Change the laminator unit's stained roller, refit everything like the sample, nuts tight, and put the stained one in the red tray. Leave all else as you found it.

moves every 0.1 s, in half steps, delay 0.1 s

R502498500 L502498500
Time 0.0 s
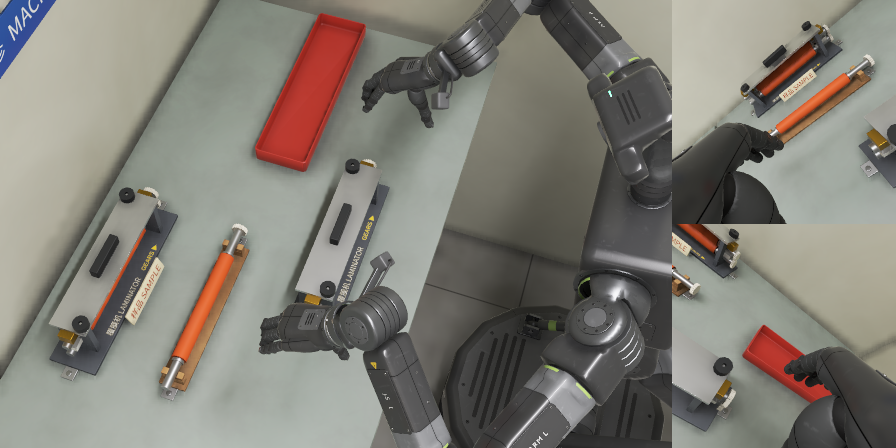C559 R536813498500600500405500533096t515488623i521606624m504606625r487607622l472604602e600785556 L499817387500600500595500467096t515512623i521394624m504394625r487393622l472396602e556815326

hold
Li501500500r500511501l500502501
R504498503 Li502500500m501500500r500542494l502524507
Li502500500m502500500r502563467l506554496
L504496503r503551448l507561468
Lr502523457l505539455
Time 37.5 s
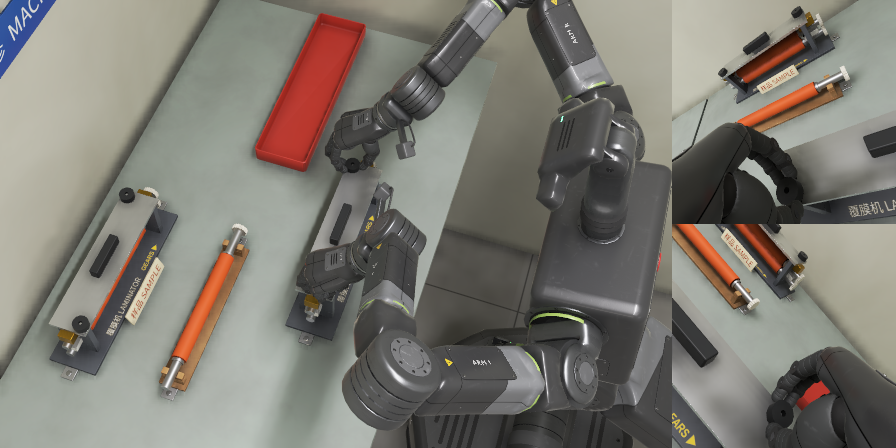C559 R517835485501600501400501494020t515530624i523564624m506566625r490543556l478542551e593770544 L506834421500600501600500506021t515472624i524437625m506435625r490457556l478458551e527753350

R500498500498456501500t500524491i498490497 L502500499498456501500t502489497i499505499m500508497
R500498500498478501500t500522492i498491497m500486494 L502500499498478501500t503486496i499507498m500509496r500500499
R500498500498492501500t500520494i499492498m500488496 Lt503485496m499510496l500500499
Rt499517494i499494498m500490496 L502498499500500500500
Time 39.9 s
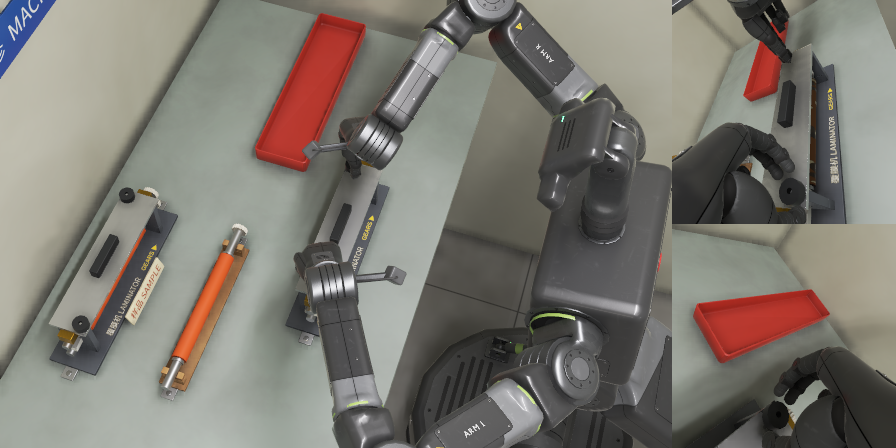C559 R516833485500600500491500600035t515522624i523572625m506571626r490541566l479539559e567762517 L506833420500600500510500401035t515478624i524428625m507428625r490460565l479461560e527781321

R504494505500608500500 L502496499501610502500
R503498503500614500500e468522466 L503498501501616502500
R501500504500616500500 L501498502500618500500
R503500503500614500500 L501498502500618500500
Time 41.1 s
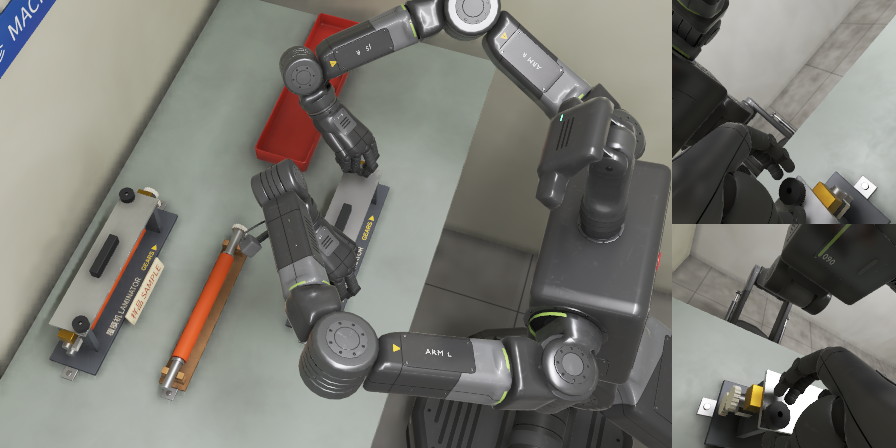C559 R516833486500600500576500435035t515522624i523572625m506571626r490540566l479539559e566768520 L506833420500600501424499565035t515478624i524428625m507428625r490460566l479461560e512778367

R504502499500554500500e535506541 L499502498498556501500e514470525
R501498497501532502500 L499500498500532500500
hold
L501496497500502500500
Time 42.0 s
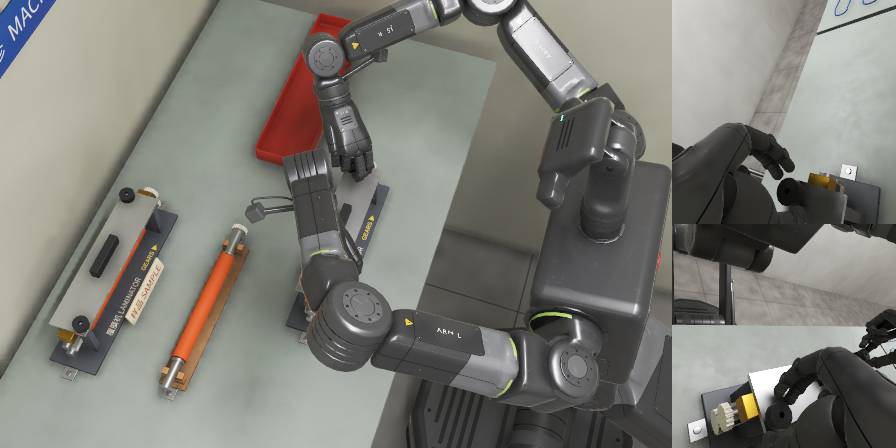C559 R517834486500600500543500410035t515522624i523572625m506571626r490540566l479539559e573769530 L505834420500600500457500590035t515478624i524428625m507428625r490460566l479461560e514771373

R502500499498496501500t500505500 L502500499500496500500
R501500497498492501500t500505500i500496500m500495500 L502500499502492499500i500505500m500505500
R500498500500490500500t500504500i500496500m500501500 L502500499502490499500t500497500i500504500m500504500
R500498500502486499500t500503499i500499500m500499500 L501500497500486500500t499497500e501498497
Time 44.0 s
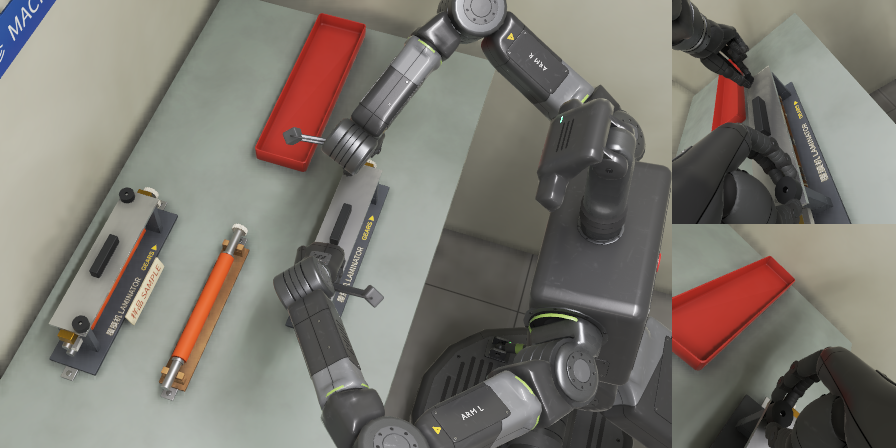C559 R515834485500600500511500599020t515531624i524564625m506566625r490542556l478541551e565761513 L506834420500600500489500401020t515470623i524437625m506434625r490458557l478458552e528771326

R506498500500426500500t498522492e534500546 L501498504498426501500t502476491i498514495m500515494
R506498500499434503500t498519494i498493498m500486495 L501498502498434501500t501483495i499509497m500511496r500499499l500500499
R504498501499442503500t497517494m500488496 L503498501500442500500t501488497i499506498m500508498e532426546
R504498501500442500500t497516495i499494499m500489497 L502498499500444500500t500490498i499505499m500507498e517460532
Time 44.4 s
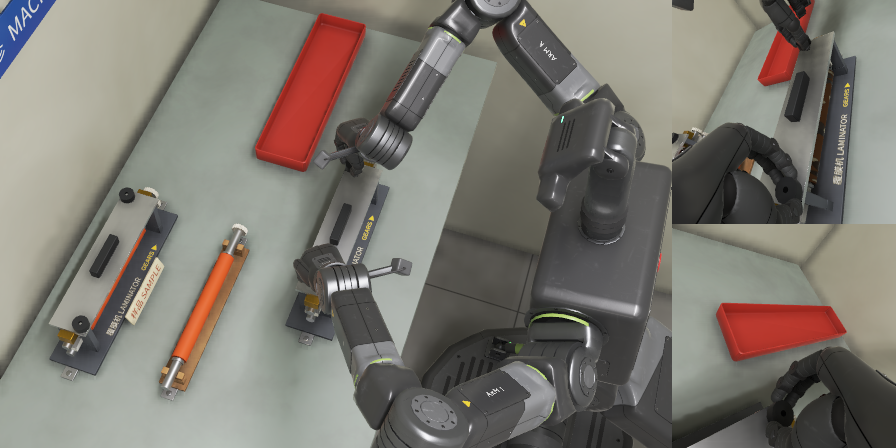C559 R516834485500600500460500592019t515531624i524563624m506566625r490543556l478541551e571761521 L506834421500600500540500408019t515470624i524438625m506435625r490457556l478458551e536752331

R504498501500438500500t497513496i499496499m500491497 L502498499499438498500t501494499i499503500m500505499e496490520
R504498501498430501500t497511497i499497499m500492497 L500498500500428500500t501496499i499503499e478512518
R506498500498424501500t497508498i499499500m500493498 L501500502500420500500t501497499i499503499m500505498r500500501l501500501e463526523
R507500502498412501500t498506498i499500500m500494498 L501500502500410500500t501498499m500504498r500501502e452532539
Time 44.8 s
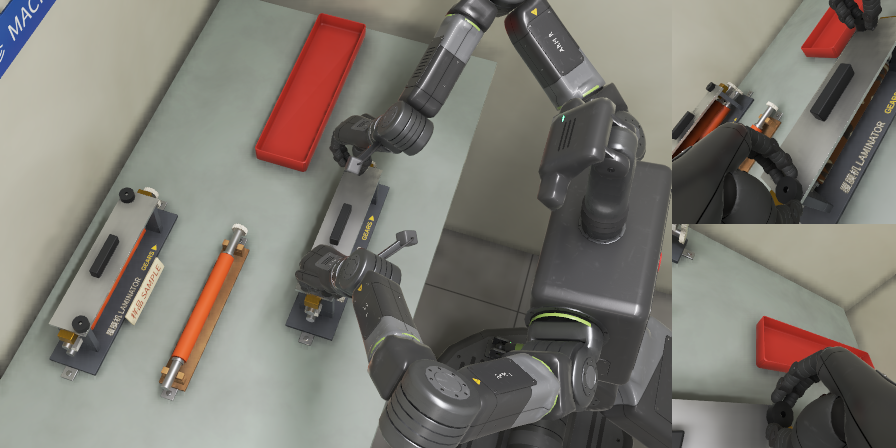C559 R516834485500600500425500566020t514530624i523563625m507566626r490543556l478541551e579762530 L506834421500600500574500433021t515471624i524436626m506434626r490457555l478458550e537748336

R507500502498400501500m500495498 L500498500500400500500t500497499m500504498l501501502e445532562
R505500503498398501500t499505499i500500499r500500501 L500498500500398500500t501491498i499504499m500506498r500501502e455514580
R505500503498404501500t499507498i500498499m499493498l500500501 L500498500500404500500t501485496i498507498m499509497r500500501
R504498501499420503500t499513497i500496499m499491497 L502498499498422501500t501483495i498508498r500499499
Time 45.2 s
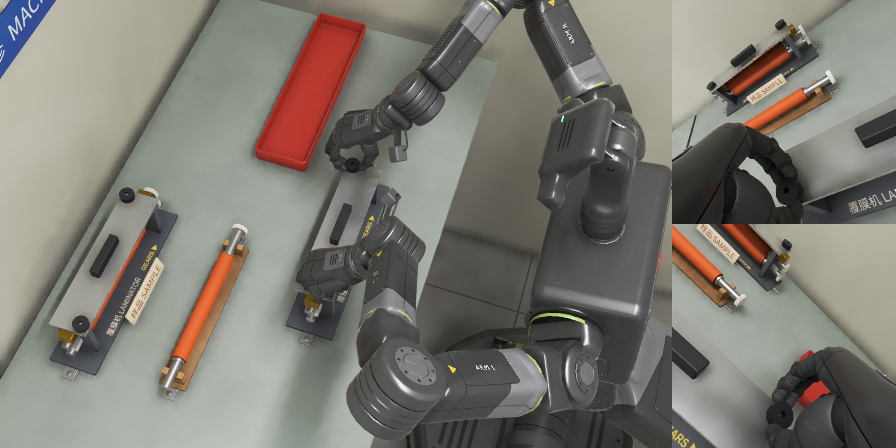C559 R516834485501600500400501506021t515529624i523565625m507566625r490543556l478541551e592769542 L506834421500600501600500494021t515472624i524437625m507435625r490458558l479459552e527753347

R504498501499440503500t499520494i499492498m499488496 L502500499498440501500t501486496i499507498l500499499
R503498501499462503500t499523492i499490497m499486494r500500499l501500500 L501500497500462500500i499506498m500508497
Rt499521493m500486495 Lt501489497l500499499
Rt498518494i499493498m500488496l500500499 Lt501488497r500500499
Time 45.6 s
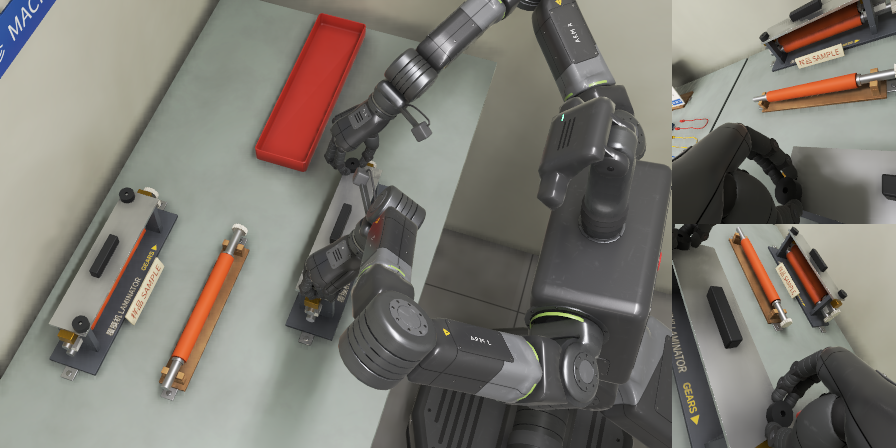C559 R517834485500600501407500463019t516530624i523564625m506566625r490543557l478541552e597775547 L506834421499600500593501537020t515471624i524438625m506435625r490457557l478458552e526752359

Rt498516495i499494499m500489497 Lt501486496i499507498m500509497
Rt498515496i499495499m499490497 Lt501485496
Rt498510497i499497499m500493497 L504498499t501489497i499506499m500507498
R502498499498502501500t499504499i500499499m500497499 L502498499500504500500t500496499i499502499m500502499
R502498499499506498500t500499500i500500499m501500500 L502496499500506500500t500501500i500499500m499500500
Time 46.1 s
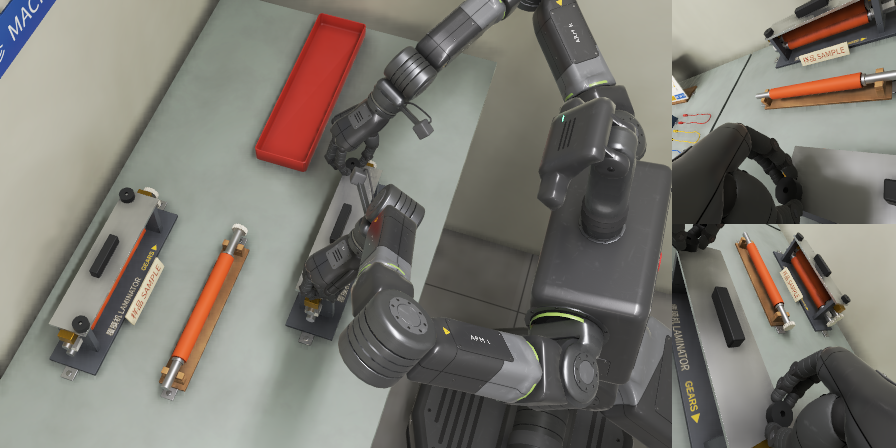C559 R517834485499600500408500461020t515530624i524564625m506566626r490543556l478541551e597775547 L506834421499600500592500539020t515471624i524437625m506435625r490457556l478458551e526752360

R502496499499512498500t500499500i500501500m500501500e498486494 L502496499500512500500t500502500i500499500m500499500
R502494499500522500500t500498500i500502500m500502500 L504494499500522500500t500502500i500498500m500498500
R501494497500548500500t500498500i500502500m500502500e488486489 L503494497500548500500t500502500i500498500m500498500e505504452
R501494497500572500500t500494499i500506500m500505499r500499502l500500501 L503494497502572499500t500505500i500493500m500495500r500501502l500501501
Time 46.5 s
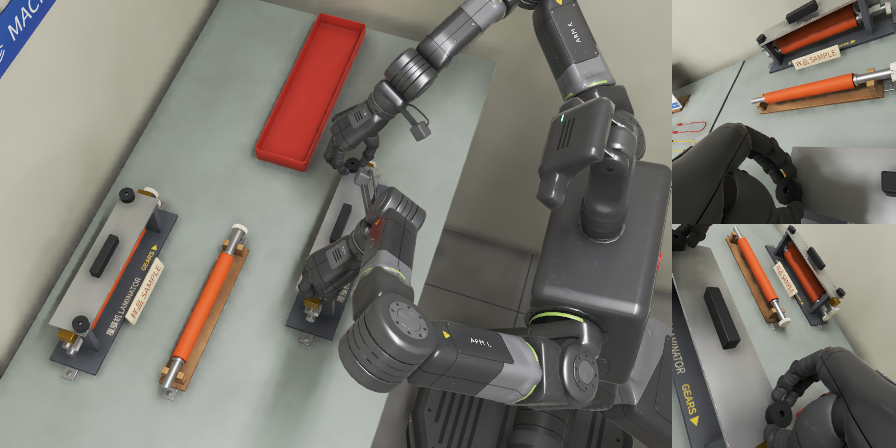C559 R517834485500600500405500469024t516528624i524566625m507568626r490543556l478541551e597773546 L506834421500600500595500530024t515473624i524435625m506433626r490457556l478458551e526752357

R501494496500590500500t500495500i500506501r500497503 L503494497502590499500t500504500r500503503l500500503
R499494496500606500500t499496500m499502500r500498506l501498505e434454442 L503496497500604500500r500502506l500501504e514544388
R496494495500608500500i500501500l501499503 L501496496500608500500r500501504
R497494499502600499500r500500504l501498506 L501496496501600502500r500500503l501503504
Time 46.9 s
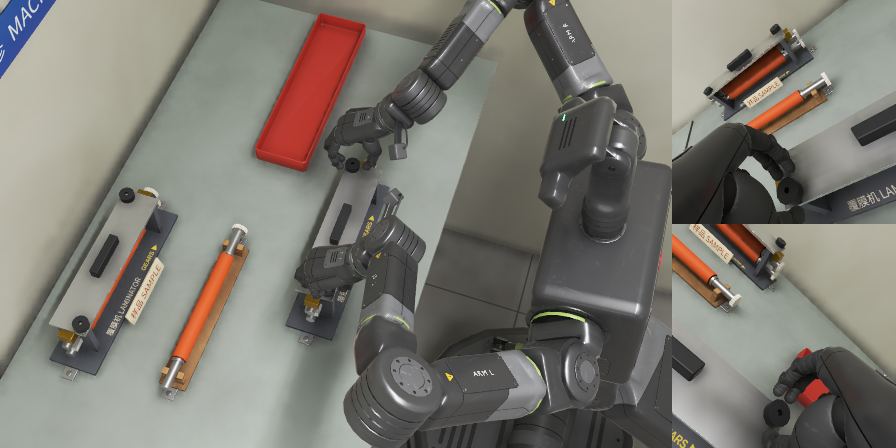C559 R517833485500600499404501528035t515522624i524572625m507572625r490540560l478541553e588768540 L506833421500600500596500472034t515477624i524429625m506428626r490460560l478459554e528757339

R500494500502590499500 L501494497503590501500r500500502l501502503e516544434
R502496499502584499500r500500502 L502494499502582499500r500500502l501501503
R503498501500580500500r500500502l500500502e448486439 L502494499500580500500r500500502e499552465
R501500502500580500500r500500502 L502498499501580502500r500500502l500500502e482578472
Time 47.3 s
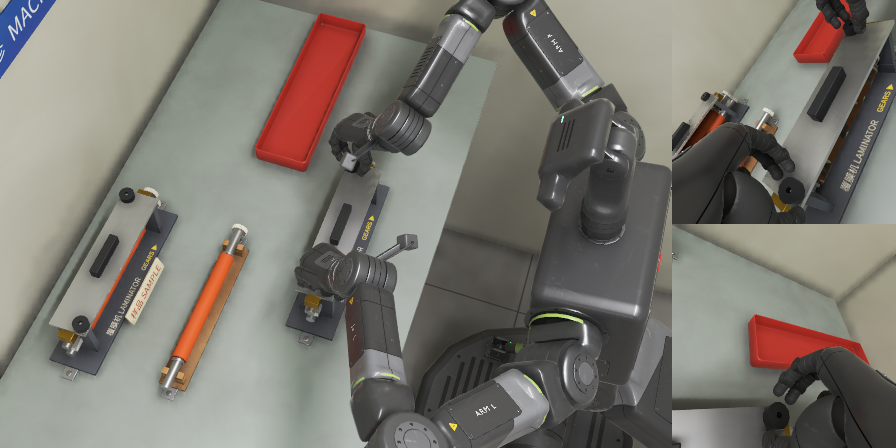C559 R516832485500600500441500581035t515522624i524571625m506572626r490540564l478539559e575762527 L506833421500600500559500419035t515478624i524428625m506428626r490460563l479461558e531766325

R501498502500582500500 L500500500501582502500r500500502l500500501e472588486
R500498500500586500500e474502471 L499500498500586500500e467590502
R503500501499588498500e464502449 L501498497500592500500e463582521
R503500503499600498500e465500444 L504498499500602500500
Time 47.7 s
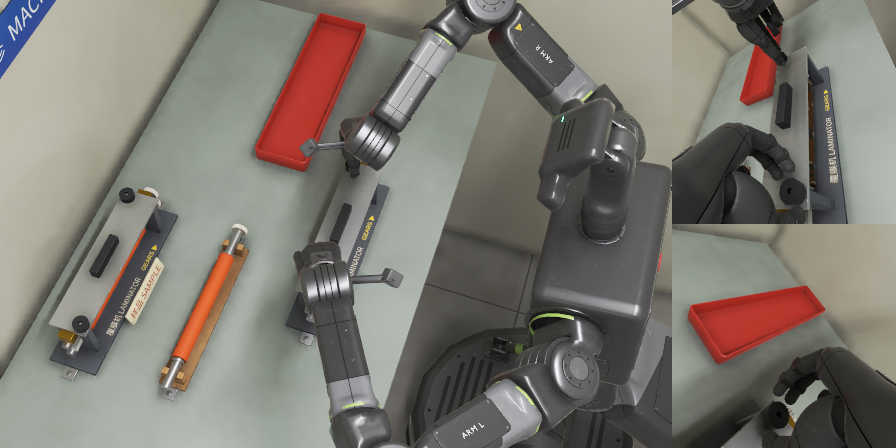C559 R516832485499600500495500600035t515522624i524572625m506572626r490540566l478539560e567761516 L506833420500600500505500400035t515478624i524428625m506428626r490460566l479461560e526782322

R501496504502610499500 L502496499501612502500
R503498503500614500500 L501498502501616502500
R504500505500616500500e479526486 L501500502500618500500
R504498505500616500500 L501498504500618500500e460506602
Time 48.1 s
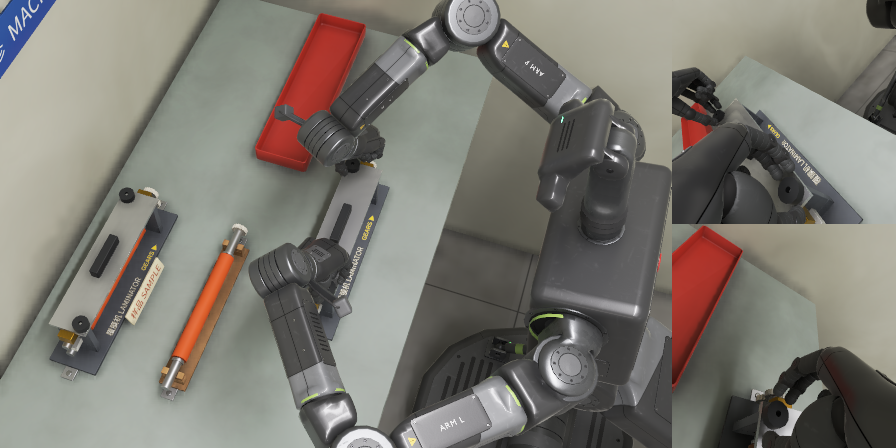C559 R516833485500600500565500576035t515522624i524572625m506572626r490540566l478539560e560764508 L506833419500600500436500423035t515478624i524428625m506428626r490460566l479461560e517791333

R505498503500616500500 L501498502499618503500e469492603
R506500500500618500500 L501498502499618503500e477488602
R505498503500616500500 L501498502499618503500e488466597
R505500503498616501500 L501500502499618503500e500438589
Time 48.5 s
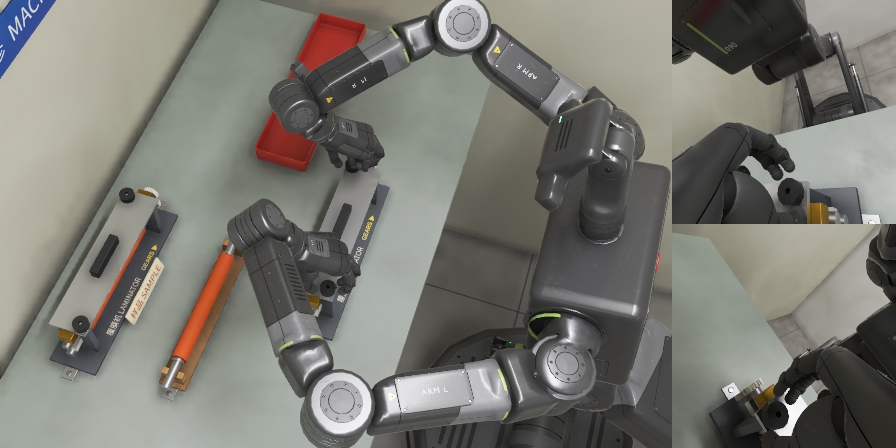C559 R516833486500600500600500504035t515522624i524572625m506572626r490540566l478539560e559768510 L506833420500600501400500496035t515478624i524428625m506428626r490460566l479461560e511791353

R504502501498614501500 L501500502497614503500e512416580
R506502500500604500500e547510571 L501500502499604503500e518414568
R506500500500588500500e548516570 L501500502499590503500e516438547
R504502499500566500500 L500502500500568500500e514464531
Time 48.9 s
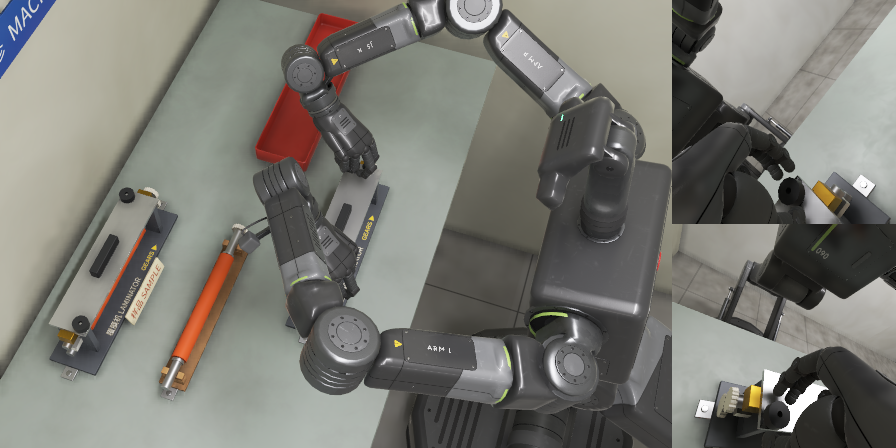C559 R516833486500600500573500431035t515522624i524572625m506572626r490540566l478539560e566768521 L505833420500600501427500568035t515478624i524428625m506428626r490460566l479461560e512777368

R501500497498548501500 L502502499500548500500e511472522
R501500496500526500500 L501500497500526500500
R503496497501510502500 L501498497
R503498497
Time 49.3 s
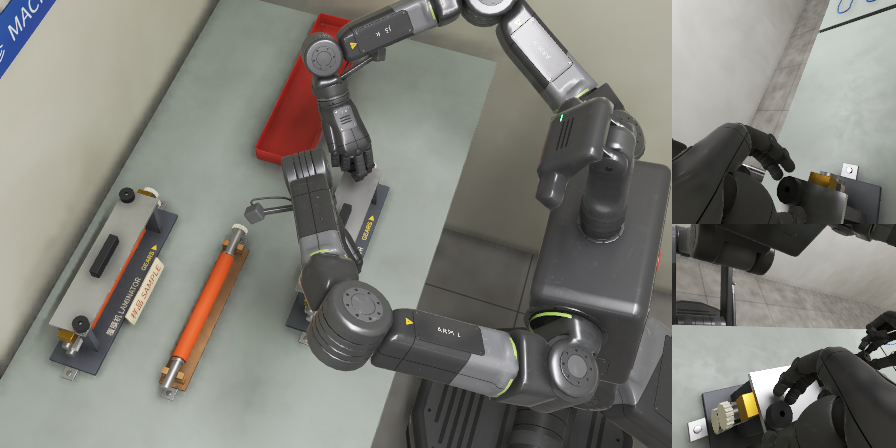C559 R516834486501600500543499410035t515522624i524572625m506572626r490540566l478539560e573769529 L505834421500600500457500590035t515478624i524428625m506428626r490460566l479461560e515770373

hold
hold
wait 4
R501500497500496500500t500505500i500496500m500494499 L501500497500496500500t500496501i500505500m500506500
R501502497500494500500 L501500497500494500500
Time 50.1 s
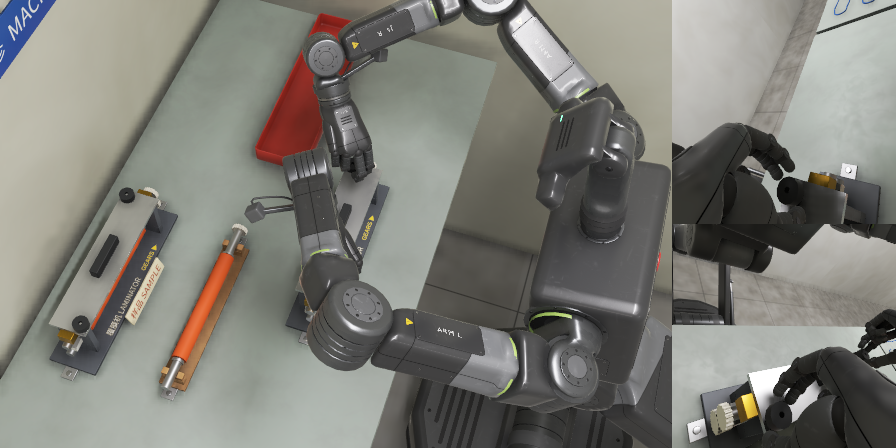C559 R517834486500600500543500410035t515522624i524572625m506572626r490540566l478539560e574769529 L505834421500600500457500590035t515478624i524428625m506428626r490460566l479461560e515770373

R501500497500492500500m500495500 L501500497500492500500i500506500m500506500
R502498499500490500500t500504500i500496500m500497500 L502500499501490502500t500499500i499501500m500501500
R502498499500486500500t501508498i499497499m500497499 L502498499501486502500t501488497i499506499m500507498r500500499l500500499
R502498499500476500500t503528490i498488497m500488495r500501498l501501498 L501498497500474500500t502476492i498511497m500512495r500500497l501500497
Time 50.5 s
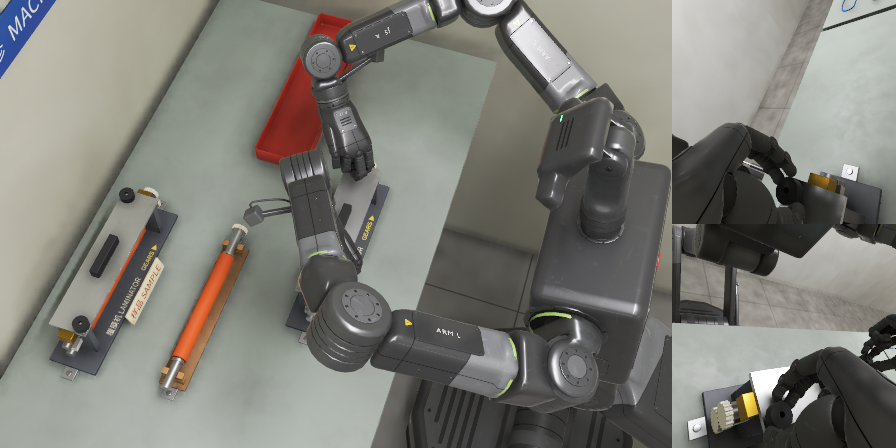C559 R517834486500600500548500412025t515526624i524567625m506566625r490540566l478539560e572769529 L505834420500600500452500588025t515474625i524434626m506433626r490460566l479461560e514771372

R502496499500442500500t505543478i497480492m499479489r500500497 L501498497500442500500t503474491i498513496m500514494e498504488
R501496497500406500500t505542478m499478489r500500497l501501497 L503496497500408500500t502483495i499507498m499510496r500500497l501499497
R501496496500386500500t504540480i498482493m500477489r500500497 L503496495502388499500t502485495m499509496r500500497l501500497e498504454
R501496496501384502500t502535483i498484494m501480491r500500497l500500498 L503496495502384499500t502486496i499506498m499508497l500500498
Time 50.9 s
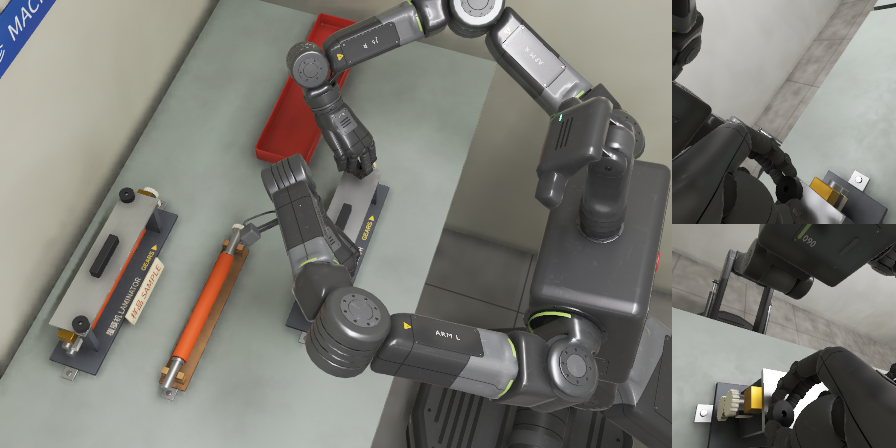C559 R516835486500600499577500437017t517531623i523562624m504565624r490540563l479540558e566772523 L505834420499600500423500563020t515470624i523436625m506435625r490460563l479461557e514772369

R501496496503384501500t499530487i498488496m499484493r500500497l500500498 L505496496500384500500t502489496i499505498m500507497r500500497l500500498
R501496497502384499500t499525491i497493498m495487495r500500497l500500498 L506498498500384500500t502489497m500508497l500500498e502532403
R501496497502384499500t498517495i498496500m498491497l500501498e487482462 L504496499500384500500t502487496r500499497l500499498
R501496496500382500500t497511497i499498500m499493498r500501497l500501498 L504496499503384501500t503482494i499508498m500510496l500499498e521528392
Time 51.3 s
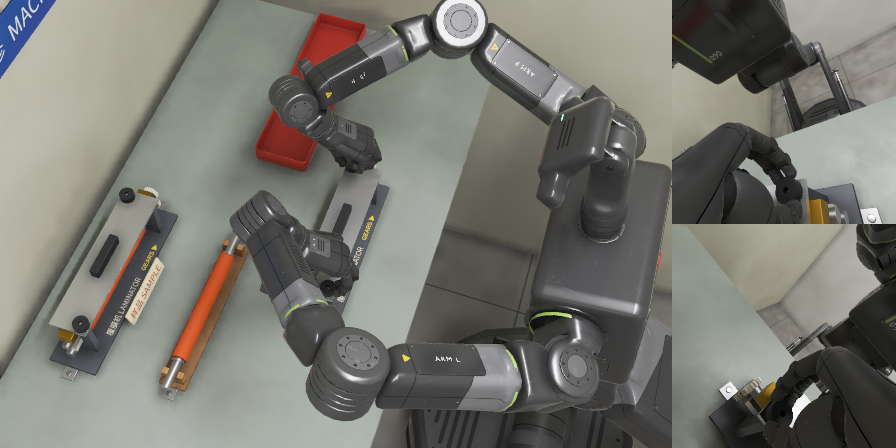C559 R516834486500600500599500512018t517530624i524562624m507565625r490540560l479540555e558772512 L506834420500600499401500487021t515471624i523436625m506435625r490460559l479461554e514774354

R503496495500382500500t496507498i499499500m499495499l500501498 L504496499501384502500t503478493i499510497m500512495
R503498495500384500500t496505499i499500500m500496499l500501498e516470503 L504496499501384502500t503477492m500513495r499499499l500499499e544494410
R503498497501386502500t496503499r500501499e527456506 L504496501500386500500l500499499
R503498497501390502500t496504499m500495498 L504496501503390501500t503481494i498509497m500511495
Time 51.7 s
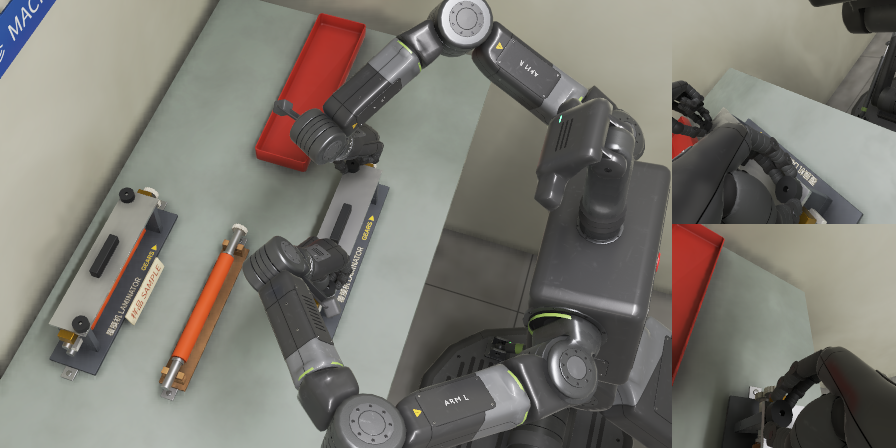C559 R515834486500600500559500581021t517529624i524565625m506566626r490541557l478541552e560766510 L506834420500600499442499419019t515470623i524436625m506435625r490459557l479459552e521776333

R503498497500400500500r500501500e537470528 L504496501503402501500t503483495i498508498m499510496r500499499e548446465
R504498499498414501500t497507498i500497499m500494497 L505496503501414502500t503486496i498507498m499509497
R502498499498422501500t499509497i500495498m500493497 L503498503499422503500t503488496i499506498m500508497r500498499
R504498499498428501500t501510497m500492497r499501499e533506548 L503498501499430503500t503489497i499505498
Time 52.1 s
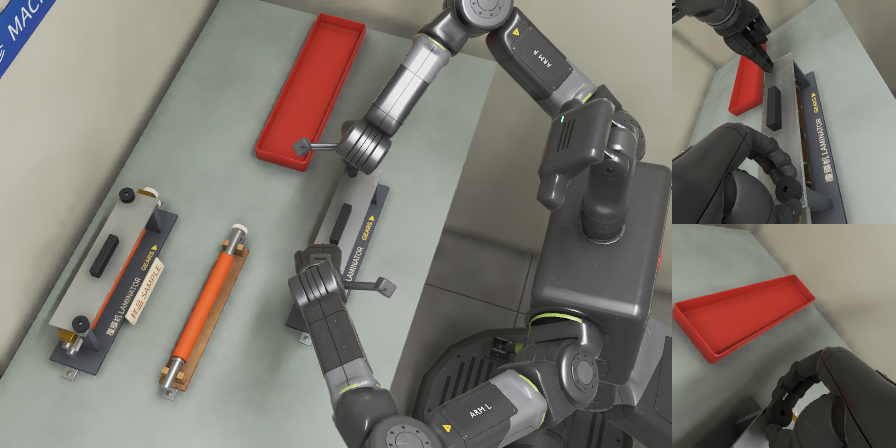C559 R516834485500600500492500600021t514529624i523565625m506566625r490542557l478542552e567760515 L506834420500600500508500400020t515470624i524436625m506434625r490458556l478459551e530766325

R504498499500436500500t502513496i499494498m500490496 L503496501500436500500t502490497m500507497e535420541
R504500499501440502500t503520494i498491498m500487495 L503496501500440500500t502485496i499507498m500509497e523446537
R502498499499440503500t503523492i498489497m499486494 L504498501500440500500t502481494i499509498m499511496e504476526
R504498499498432501500 L503500501498430501500t502477492i499511497m500512495e484500522
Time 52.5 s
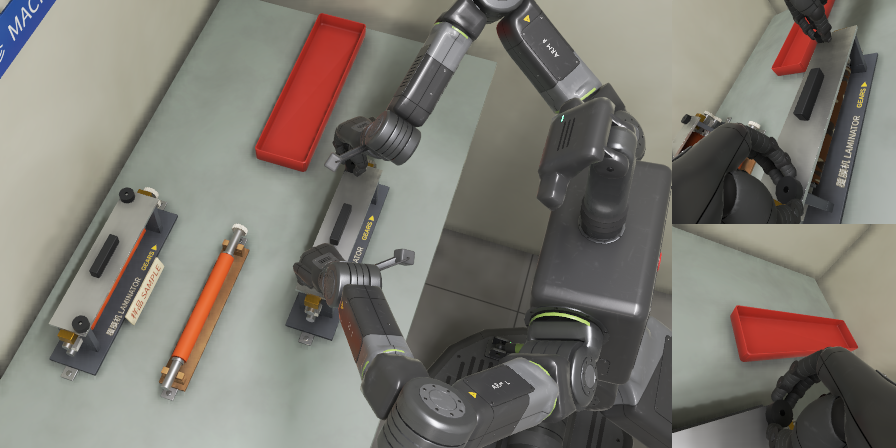C559 R516834485500600501447500585020t514530624i524564625m506565625r490543556l478542551e573761523 L506834421500600500552500415020t516471624i523436625m506435625r490457556l478459551e537751332

R504498499500424500500t503521493i499490497m500487495l500500499 L501498502500422500500t502479493e468520523
R504498499500416500500t503518494i499492497m501488496 L501498502500414500500t502482494i498509497m500511495e455528536
R504498499498404501500t502516495i499493498m500490497 L501498502500402500500t502484495i498508497m499510496e450522561
R504498499498398501500t502513496i498495498m500491497 L500498500500396500500t502486496i498506498m499508497
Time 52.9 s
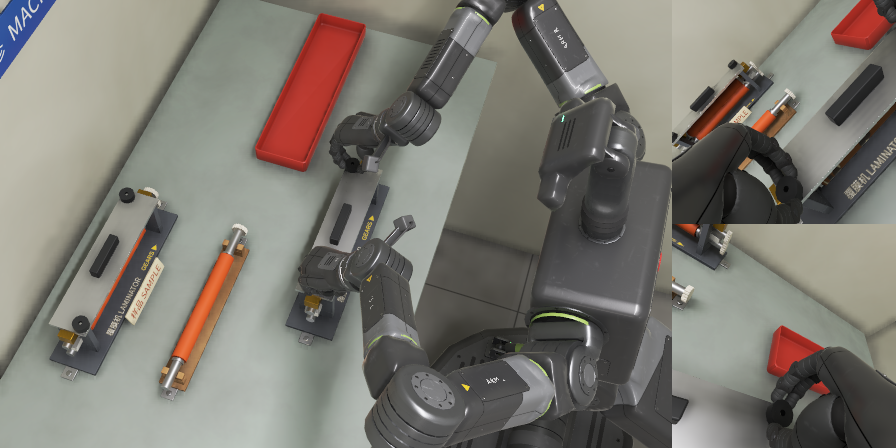C559 R516834485500600500412500547019t514530624i524563625m506565625r490543556l478542551e584764535 L506834421500600500588500452019t515470624i524437625m506435625r490457556l478459551e532753336

R504498499498402501500t503512497i499496499m500492497 L500498500498400501500t502487496
R504498499501414502500t503510498m500493498 L500498500498412501500t501486496
R501498497501434502500m500492497 L502500499498434501500t501485495i499507498
R501498497501452502500t502511497 L501500497500454500500t502483495i499508498m501509497
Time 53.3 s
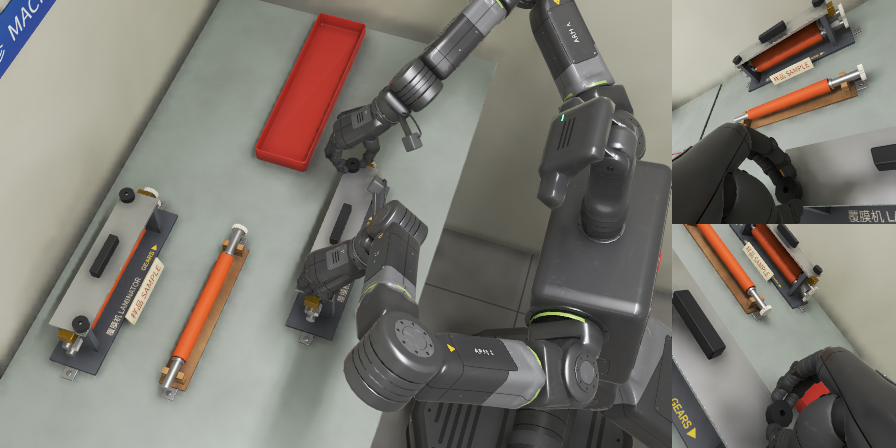C559 R517834485500600500402500482020t515529624i524564625m506565625r490543556l478542551e595773545 L506834421500600500598500518020t515471624i523436625m505435625r490457556l478459551e527751354

R501498497500476500500t501510497i499496499m500493497e506508506 L501498497499474498500
R503498497500492500500i499497499m500494498 Lt502481494i499509497m500510496
Rt501509498 Lt502482494i499508497
Rt502512497i499496499m500493498 L502500499500500500500t502483495i499507498
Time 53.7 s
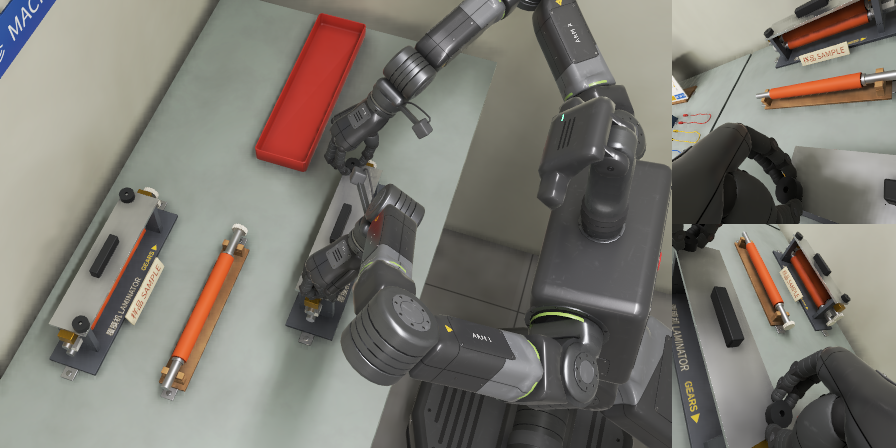C559 R516834485500600500408500461021t515529624i524564625m506565625r490543556l478542551e597775547 L506834421500600500592500539020t515470624i523437625m506435625r490457556l478459551e527750360

Rt503514496i499494498m500492497
R501498497500500500500 L501498497
L501496497
R503496497t502514496 L501494497
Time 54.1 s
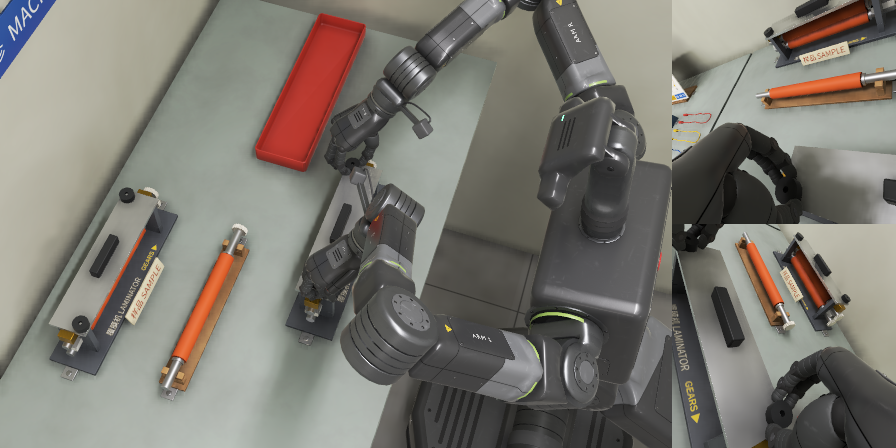C559 R517834485500600500408500461020t515529624i523564625m506565625r490543556l478542551e597775547 L506834421500600500592500539020t515470624i524436625m506435625r490457556l478459551e526751360

R503492497t502515496m500491497 L502492499
R503488497 L502488499t502484495m500509497
R503484497 L501486497
R501482497 L501484497
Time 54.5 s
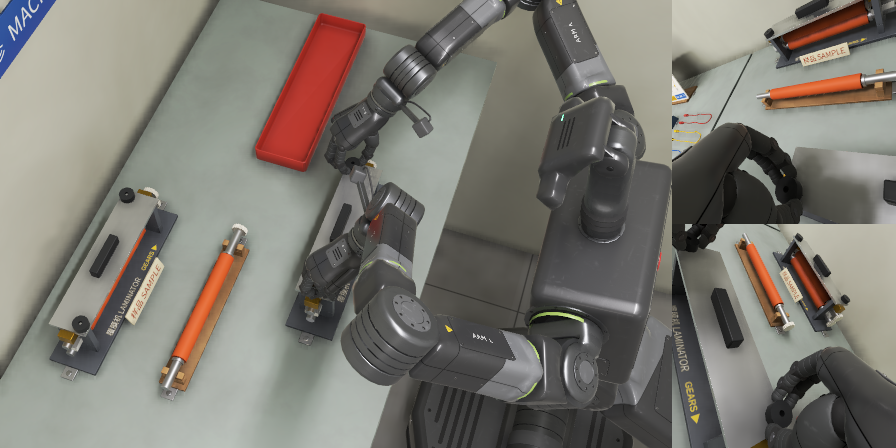C559 R517833485500600500408500461020t515529624i523564625m506565625r490543556l478542551e597775547 L506833421500600500592500539020t515470624i524436625m506435625r490457556l478459551e527750360

R501486497 L501488497t502485496
Rt500513496m500493497 L501492497m500508497
Ri499495499 Lt501486496
Rt500512497 Li499506498
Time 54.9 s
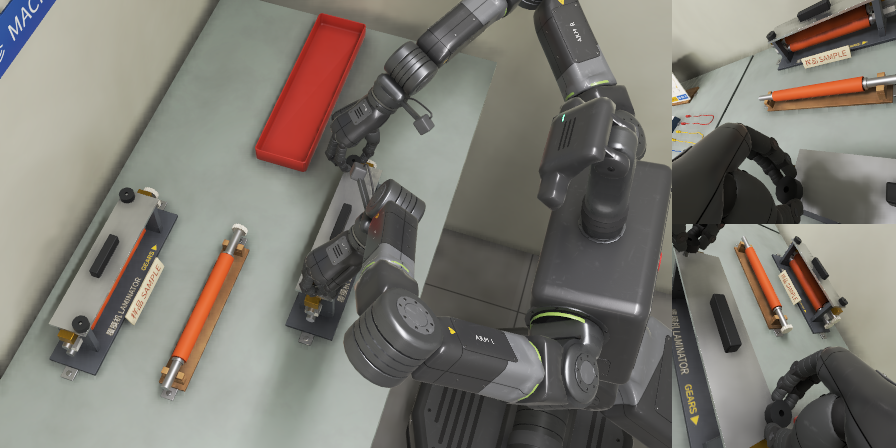C559 R517831485500600500408500461020t516529624i523564625m506564625r490543556l478542551e597774547 L506831421500600500592500539020t516471624i524436625m506435625r490457556l478459551e527750359

hold
Rt500513496i499494498 Lt501487496m500507497
R502494499 L502494499
R504492505500502500500t500512496i499495498 L497494492500502500500t501486496i499507498m500508497e506494494
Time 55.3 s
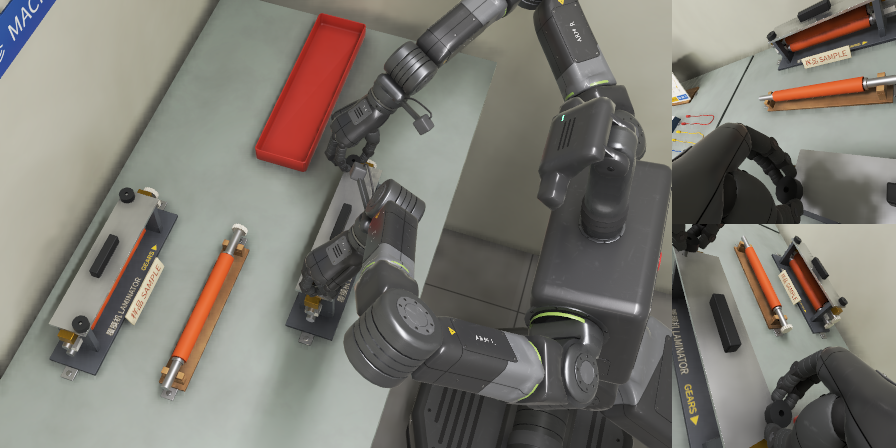C559 R517831485500600500408500461020t516529624i523564625m506564625r490543556l478542551e597774547 L506831421500600500592500539020t516471624i524436625m506435625r490457556l478459551e527749359

R514496529500508500500 L487498468500508500500t501484495
R529504556500516500500t501515496i499494498m500492497e551512521 L476506440500516500500t501482495i498508498m500509497
R538512576500526500500t501520494i499491498m499489496e568518526 L467512420500528500500e495556382
R540518582500534500500t502524492i499489497m499488495 L465518413500534500500t501483495e502572365
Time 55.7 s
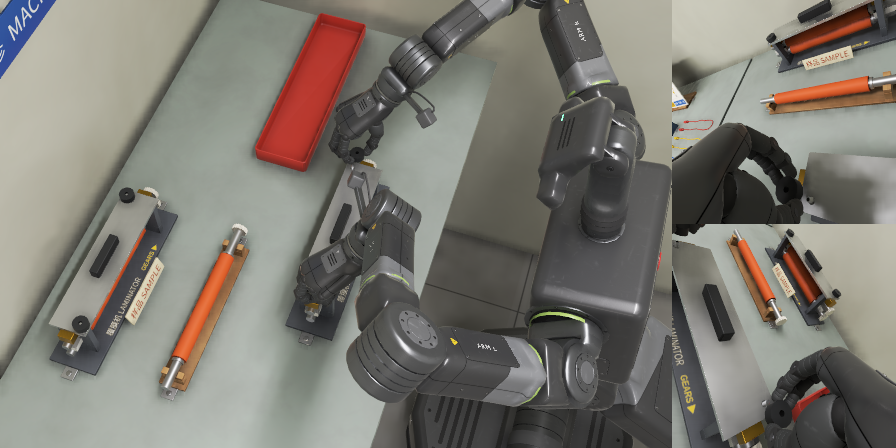C559 R519831491500600500406500467020t516529624i523564624m506564625r490543556l478542551e603775549 L503831416500600500594500534020t515470624i524436625m506435625r490457556l478459551e529750352

R539524580500538500500 L463526413500538500500t501485495e511588362
R535526573502538499500t501521493i498490497 L466528423501538502500t500487496i499507498m500507497e521598373
R534530571502538499500t501518495i498491497m501490496 L470532428501536502500t500489497i500506498e530602387
R533538569501538497500t500515496i498493498m501492497 L471538430500536500500t500490497i500505498e542598398
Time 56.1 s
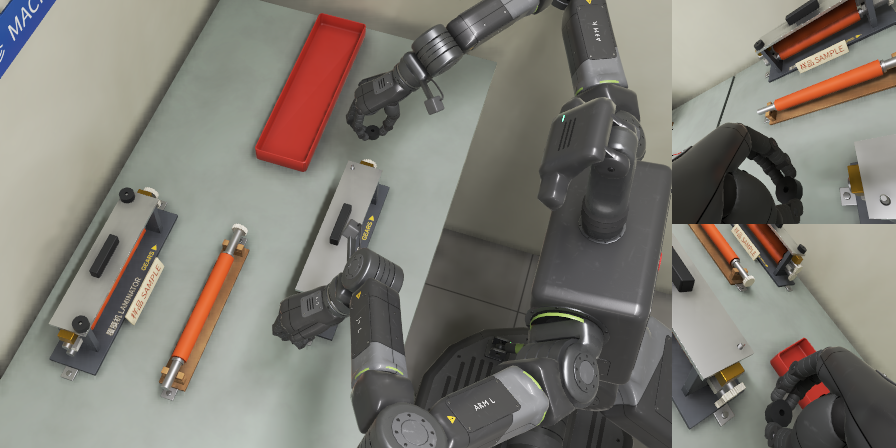C559 R527836507499600500400499491019t516530624i524564625m505564625r490543556l478542551e617781554 L496836399500600500600500508020t515470624i523436625m506435625r490457556l478459551e530767324

R531548563500536500500t500512496i499494498m500493497 L472548433500538500500e548590417
R528562558500536500500t500511497i499496499m500494498 L474560439500538500500t501488497e549582431
R521574546500534500500t500509498m500495498e517540507 L480574452501534502500t502483495i499507498m500508497e540570449
R517578532502528499500 L487578466501528502500t502479493i498509497m500510496e525552468
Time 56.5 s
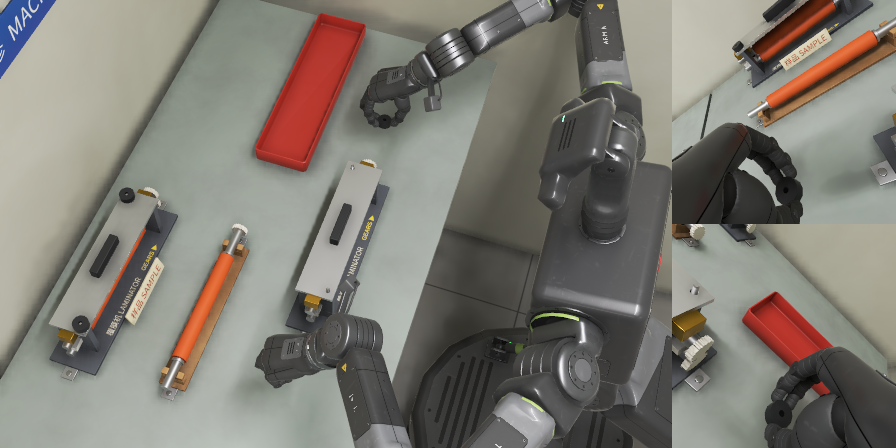C559 R533846521500600499402500518020t515529624i524564625m506564625r490543556l478542551e626788556 L490846385501600500598499482020t515471624i524437624m506435625r490457556l478459551e540786306

R510564518502516499500t500511497m500494497e498520501 L494564483498516501500e513532487
R504542507500508500500m500494498e492510501 L498542494500508500500t502479493i498510497m500511496e503516497
R500518500 L502518499
Rt500512497i499495498 L502506499
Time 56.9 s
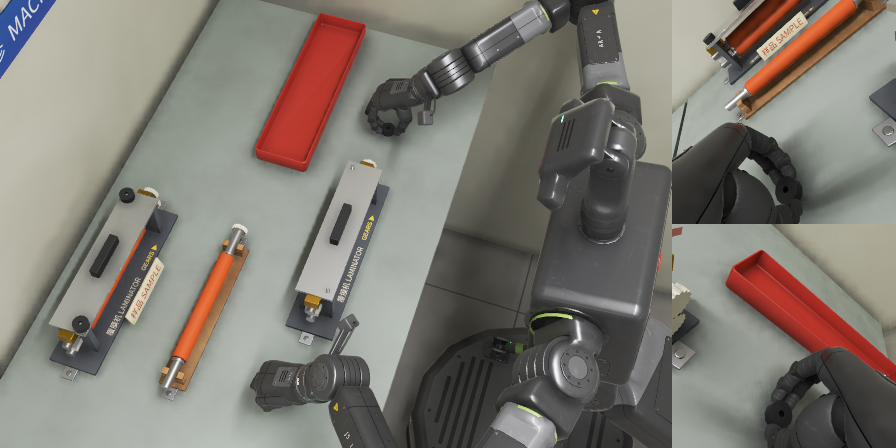C559 R535859525500600500405500531021t515529624i524564625m506565625r490543556l478542551e626793556 L487859381500600500595500469020t515470624i523437624m506435625r490457556l478459551e543794302

R502498499m500493497
Lt502481494i499509498
Rt501513496i499494498 L502498499
Rt501516495i499493498m500492497 Lt501483495i499508498m500510497
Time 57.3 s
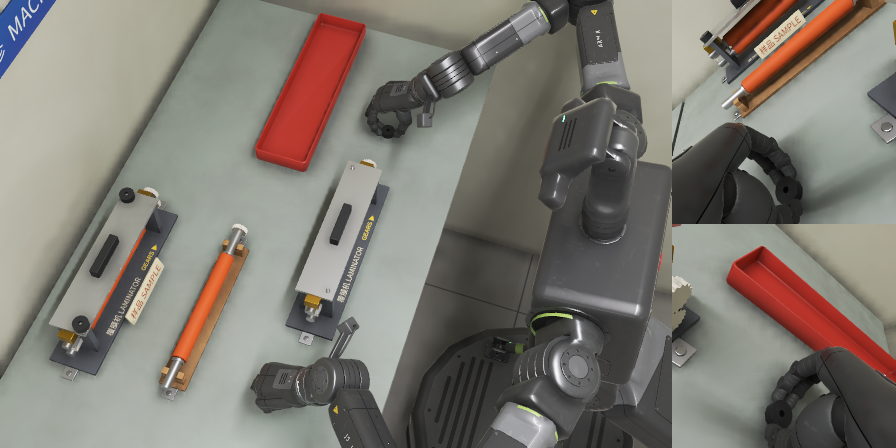C559 R535860525500600500405500531020t515529624i524564624m506565625r490543556l478542551e626794556 L488860381500600500595500469020t515470624i523437625m506435625r490457556l478459551e543794302

Rt501518495i499492498m500491497 Lt501485496i499507498m500508498
Rt501519494m500490496 Lt501487496i499506498m500507497
Lt501489497i499505498m500506497
Rt501517495 Lt501491498i499504499m500505498
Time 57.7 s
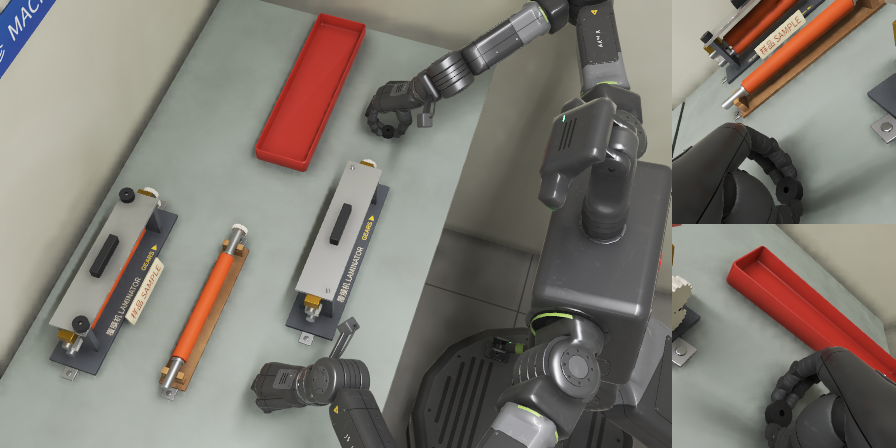C559 R535860525500600500405500531020t515529624i524564624m506565625r490543556l478542551e626794556 L488860381500600500595500469020t515471624i524437625m506435626r490457556l478459551e543794302

Rt501515496i498493498m499491497 Lt501492498i499503499
Rt501514496m499492497 Lt501487497i499506499m500507498
Rt501512496i499494498m500493497
R500500500t500506499i500497499m500497499 Lt501494499i499503499m500503499
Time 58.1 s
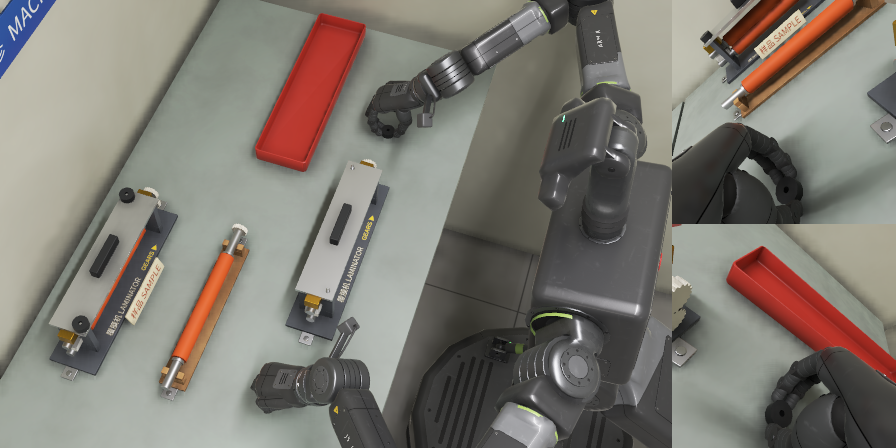C559 R535860525500600500405500531020t515529624i523564625m506564625r490543556l478542551e626794556 L488860381500600500595500469021t515471624i524436625m506435625r490457556l478459551e543794302

Rt500501500i501500500m501500500 L500500500t500501500i500499500m500499500
Rt500499500i500501500m500501500 Lt500501500
Rt500499500i500502500m500502500 Lt500502500i500498500m500498500
R502498499t500498500i500502500m500502500 L502498499t500502500i500498500m500498500
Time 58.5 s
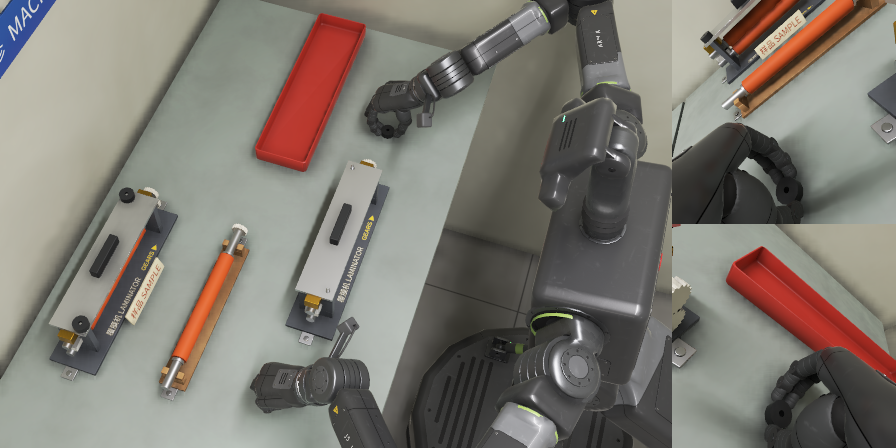C559 R535860525500600500405500531022t515528624i524565625m506566625r490543556l478542551e626794556 L487860381500600500595500469023t515472624i524435625m506434625r490457556l478459551e543794302

R502496499t500497500i500503500m500504500 L502496499t500504500i500496500m500496500
R502476499t500492500i500507500m500507500r500499502l500499501 L502490499t500510500i500491500m500490500r500500503l501502502
R502450499r500498506l501498505 L502482499t500514500i500486500m500486500r500502506l500502505
R498428486t500496500i500504501r500499504l501498504 L502474499t500516500i500484500m500485500r500501504l501502505
